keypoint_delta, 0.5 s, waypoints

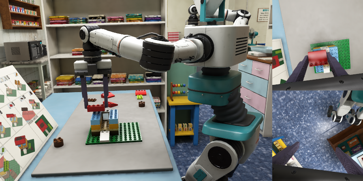R 368 141 1573, 0 100 0, -62 0 -78, 128. L -158 266 845, 0 100 0, 100 0 8, 63. Base. Camera 1222, -1 25 97, 100 3 0

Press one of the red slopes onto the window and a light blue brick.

R500500500 L499513499491499499511499500 B500500500
